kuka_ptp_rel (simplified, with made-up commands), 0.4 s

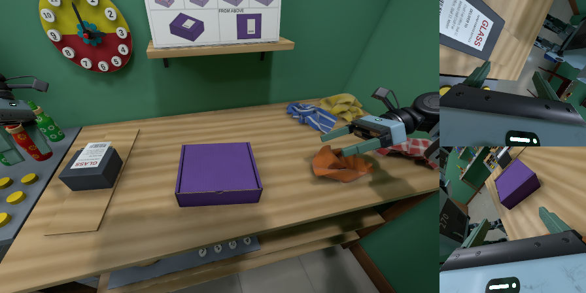R joints 93 56 -51 72 134 -90 -54, 556 -311 943, -6 90 -43, 91 -13 -40, 105. L joints 149 55 -124 67 -49 108 125, 494 436 971, -40 -32 -86, -79 -34 50, 90. Torso joints 344. Base. Head 0 43. Camera 218 -1 1249, 73 0 -68, 0 -100 0

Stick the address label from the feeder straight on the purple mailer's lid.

R: PTP_REL {A1 -0.03, A2 0.04, A3 0.02, A4 -0.01, A5 0.04, A6 -0.03, A7 -0.05}
L: PTP_REL {A1 0.07, A2 0.02, A3 0.00, A4 0.13, A5 0.00, A6 -0.02, A7 0.11}
SET_base({forward -9.4, left 66.0, turn_left -7.82})
